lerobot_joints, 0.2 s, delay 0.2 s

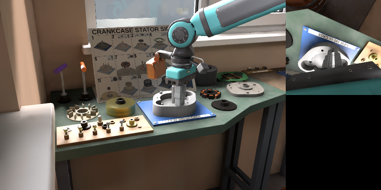R joints 12 0 115 0 65 18, 607 -120 60, 0 0 -100, 50 87 0, 9. Base. Camera 611 690 396, 14 -92 -36, -99 -14 -1
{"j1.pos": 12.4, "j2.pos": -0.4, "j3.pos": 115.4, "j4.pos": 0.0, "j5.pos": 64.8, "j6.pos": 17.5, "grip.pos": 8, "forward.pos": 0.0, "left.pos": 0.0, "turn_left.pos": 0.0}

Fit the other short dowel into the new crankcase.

{"j1.pos": 12.5, "j2.pos": -0.5, "j3.pos": 115.2, "j4.pos": 0.0, "j5.pos": 65.3, "j6.pos": 17.4, "grip.pos": 17, "forward.pos": -0.1, "left.pos": 0.0, "turn_left.pos": 0.0}
